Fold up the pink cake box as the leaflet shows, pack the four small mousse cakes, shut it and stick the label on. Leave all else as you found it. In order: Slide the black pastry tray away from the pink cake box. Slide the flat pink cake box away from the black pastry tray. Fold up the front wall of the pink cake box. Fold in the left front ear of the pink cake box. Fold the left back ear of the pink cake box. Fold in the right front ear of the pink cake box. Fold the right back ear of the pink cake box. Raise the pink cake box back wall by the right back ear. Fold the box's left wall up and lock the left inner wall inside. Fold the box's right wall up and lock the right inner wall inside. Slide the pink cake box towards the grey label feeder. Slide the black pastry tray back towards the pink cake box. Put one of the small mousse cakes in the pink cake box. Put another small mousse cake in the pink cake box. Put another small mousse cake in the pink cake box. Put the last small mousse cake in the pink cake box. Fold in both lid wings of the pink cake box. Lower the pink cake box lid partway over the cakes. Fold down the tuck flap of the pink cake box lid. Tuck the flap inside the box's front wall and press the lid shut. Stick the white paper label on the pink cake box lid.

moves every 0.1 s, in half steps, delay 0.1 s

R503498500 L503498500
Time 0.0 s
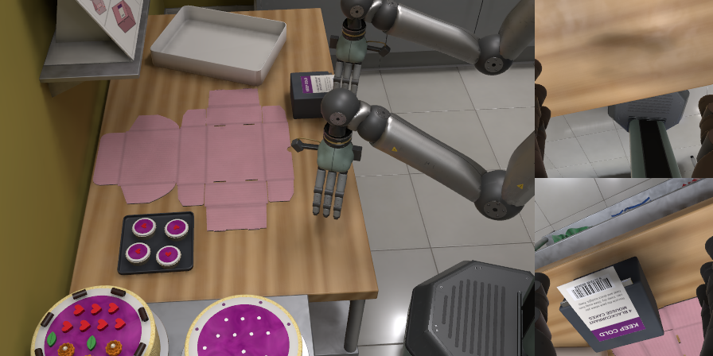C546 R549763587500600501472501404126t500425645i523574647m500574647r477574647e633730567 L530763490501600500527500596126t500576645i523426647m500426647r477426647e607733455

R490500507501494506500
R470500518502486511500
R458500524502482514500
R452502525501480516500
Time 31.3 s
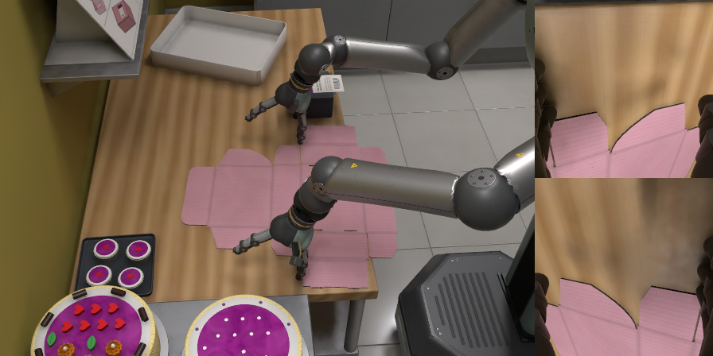C546 R500782566461592502592539496126t500424645i523572647m500571648r477574647e606744581 L495782455460591502409460503126t500576645i523428647m500427647r477430648e579687413

R508514489500488497500i500502499 L555518488499488494500i500495498
R508514489498490496500i500503499m500508497 L553518489499488494500r500497499
R508514489500490497500 L549516491499490494500m500491497r500501501
R507512490500492500500i500503499m500508497r500501499 L540516492500492497500i500502501m500487495r500503501
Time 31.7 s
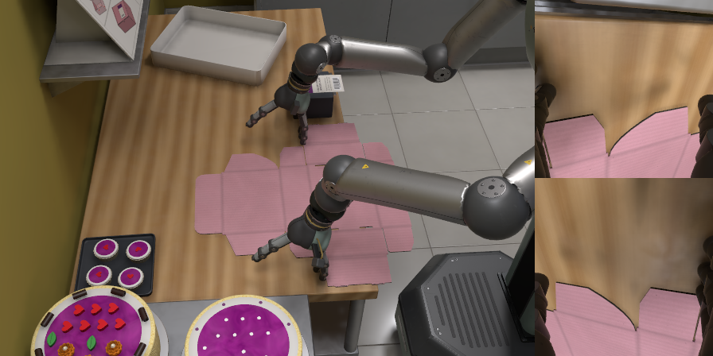C546 R500783564466594498594534505126t500424645i523572647m500572647r477573647e604743577 L505783453465594498407465495124t500576645i523423645m500433649r477422645e582688409

R507512493500496500500i500503499 L528514496i500503501m500486494r500503501
Ri500503499 L520514497m500485494
R506510499498500503500m500502499r500503499 L510514497499500502500i500502501m500484494r500501500
Rm500498501 Lm500485494
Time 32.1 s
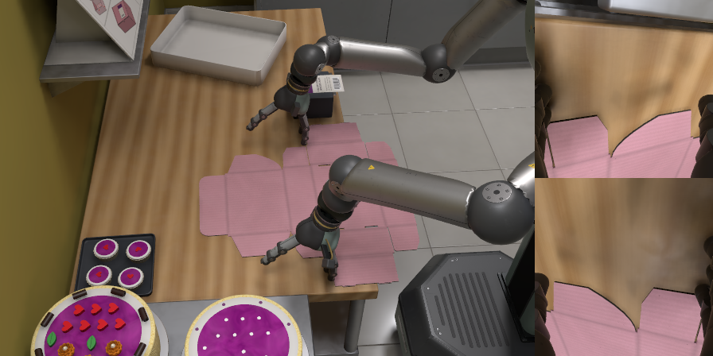C546 R501784563467594498594533509126t500424645i523573647m500578645r477572647e603742576 L509784453466594498406466492126t500576645i523425646m500430648r477426647e583688406

Ri500504498m500496501
Rr500500501 L507512497m500495497r500499500
Ri500505498r500499500 Lm500505503
Rt500502500i500503498m500499500r500498500 Lt500499500m500509504r500499500
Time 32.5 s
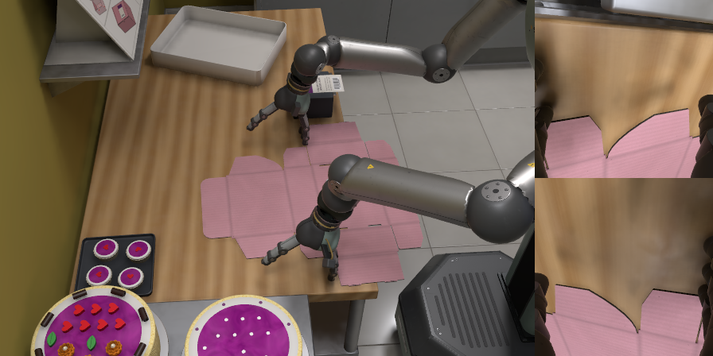C546 R501784563467594498594533509126t500424645i523572647m500575646r477575646e603742576 L510784453468595497406467492126t500576645i523427647m500417643r477428647e583688407

R503494500498502499500t500505500i500496500m500496500r500495500 L507494497499500504500t500496500i500503499m500512503r500503499
R503472500500500493500t500508500i500491500m500492500r500492500 L510470500t500493500i500506499m500512501r500506499
R502458487501498488500t500510500i500489501m500490500r500490500 L516452509499498504500t500490499i500509499m500511500r500509499
R502464467501500486500t500511500i500489500m500490500r500490500 L535454520t500490500i500510500m500510500r500510500
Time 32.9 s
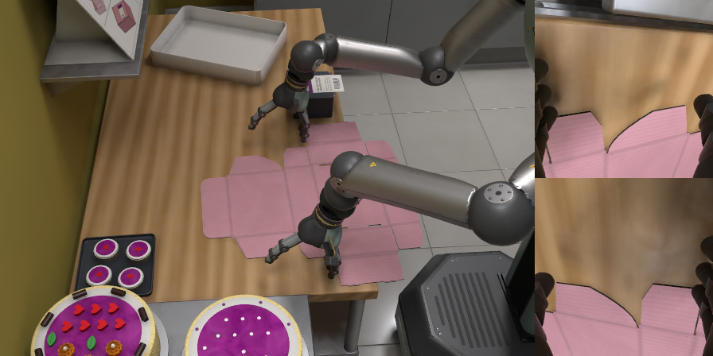C546 R501782563471596497595529509123t500429645i523570646m500569647r477569647e601742573 L510782453467594497406467492123t500572645i523431647m500430647r477432647e584687405

R502484440502500484500t500509500i500489500m500490500r500490500 L559470535499498504500t500491500i500510500m500510500r500510500
R501504414504500481500t500507500i500489500m500490500r500490500 L581486549499500504500t500493500i500510500m500511500r500510500e505498494
R500514398502500480500t500506500i500489500m500489500r500489500 L592498557t500494500i500511500m500511500r500510500e499504502
R498516397502500480500t500506500i500489500m500489500r500489500 L592502557499500502500t500494499i500505500m500505500r500504500e494510508
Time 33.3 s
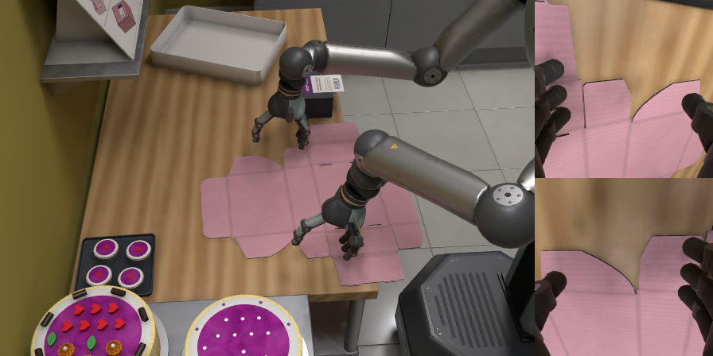C546 R501779547485599499598515509097t500441645i523554647m500555647r477555647e594735564 L525775461464593497407464491097t500560646i523445647m500445647r477446647e585685403

R500518404501500481500t500507500i500495500m500495500r500495500 L594504558499500502500t500493499i500504500m500504500r500504500e489516519
R504518416502500484500t500508500i500495500m500495500r500495500 L597502560499500504500t500499500i500501500m500501500r500501500e477500532
R507522446501498488500t500509500 L597502560t500496501i500506500m500506500r500506500e462478549
R508526479t500501500 L595500559499500502500t500501500i500501500m500502500r500501500e450460570
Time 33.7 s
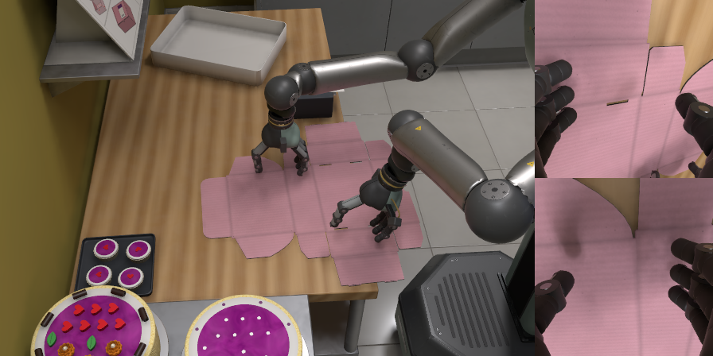C546 R500783529498600500600502509083t500447645i523547647m500547647r477547647e584725557 L543776472462593497408462491087t500555645i523450647m500450647r477450647e583686406

R508532499i500499500m500499500r500499500 L596500562499500502500t500497500e442454594
R509532504t500500499m500499500r500499500 L594500561t500495500i500501500m500501500r500501500e444454618
R508522503t500505499 L591508556499498502500t500499500i500499500m500499500r500499500e447458634
Rt500508500i500496500m500496500r500496500 L581516551499498502500t500498500e460466647
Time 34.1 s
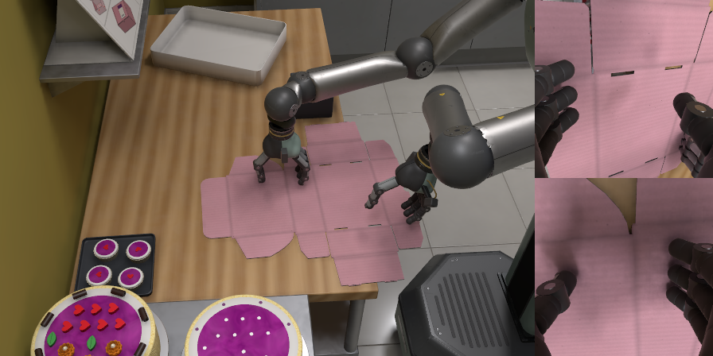C546 R501789526500600500600500510078t500450645i523545646m500545646r477545646e583723556 L566776487460592497409460492082t500552645i523452647m500452647r477452647e571677426

Rt500514499i500493500m500492500r500492500 L558536542499498502500i500499500e478488632
Rt500514499 L535558533499500502500e493524591
Rt500511499i500495500m500494500r500494500 L514566525500500503500e502548548
Rt500505500i500497500m500497500r500498500 L496560519
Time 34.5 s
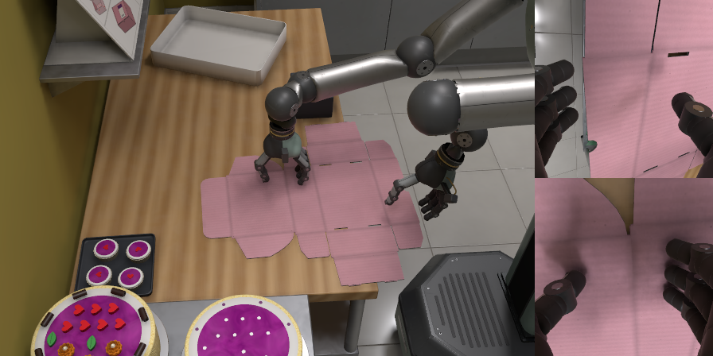C546 R502789526500600500600500510066t500459644i523542646m500542646r477542646e583723556 L577786495458591496410458492082t500551645i523451647m500452647r477451647e566675454

Rt500500501i500499500m500499500r500499500 L473538510
Rt500498501i500500501m500500501r500500501 L450512498
Rt500496501 L445476494501500498500
L458442497501500496500
